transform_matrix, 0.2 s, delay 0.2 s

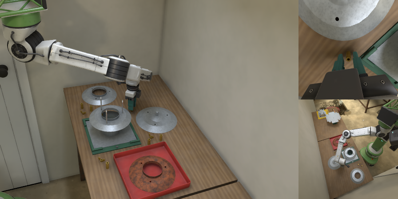R 821 -71 29, 0 0 -100, -85 -53 0, 27. Base. Camera 5 -1142 1044, 54 61 -58, 78 -63 6
matrix: 0.531 -0.848 -0.001 0.821 -0.848 -0.531 0.000 -0.071 -0.001 0.001 -1.000 0.029; gripper: 0.027
base: 0.000 0.000 0.000

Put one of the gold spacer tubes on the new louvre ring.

matrix: 0.531 -0.847 0.000 0.821 -0.847 -0.531 0.000 -0.070 0.000 0.000 -1.000 0.022; gripper: 0.009
